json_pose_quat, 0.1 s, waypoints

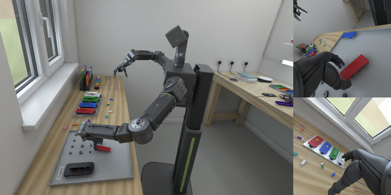R 481 -266 1082, 0 -1 -100, 100 0 0, 81, tips 13 -11 103, 20 90 104, 5 89 105, -8 34 55, -18 33 50. L 473 307 829, 0 0 -100, 8 100 0, 44, tips 13 -11 104, 20 -68 105, 5 -68 105, -8 -34 56, -18 -33 50. Base. Camera 167 1076 1525, 6 -91 -42, -99 -10 8
{"right": {"position": [0.481, -0.266, 1.082], "rotation": [0.002, 0.706, 0.708, -0.003], "gripper": 0.081, "thumb": [0.013, -0.011, 0.103], "index": [0.020, 0.090, 0.104], "middle": [0.005, 0.089, 0.105], "ring": [-0.008, 0.034, 0.055], "little": [-0.018, 0.033, 0.050]}, "left": {"position": [0.473, 0.307, 0.829], "rotation": [0.001, 0.041, 0.999, 0.000], "gripper": 0.044, "thumb": [0.013, -0.011, 0.104], "index": [0.020, -0.068, 0.105], "middle": [0.005, -0.068, 0.105], "ring": [-0.008, -0.034, 0.056], "little": [-0.018, -0.033, 0.050]}, "base": [0.000, 0.000, 0.000]}

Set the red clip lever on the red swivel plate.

{"right": {"rotation": [0.004, 0.703, 0.711, -0.002], "gripper": 0.080}, "left": {"position": [0.473, 0.307, 0.820], "rotation": [0.002, 0.042, 0.999, 0.000], "little": [-0.018, -0.033, 0.049]}}
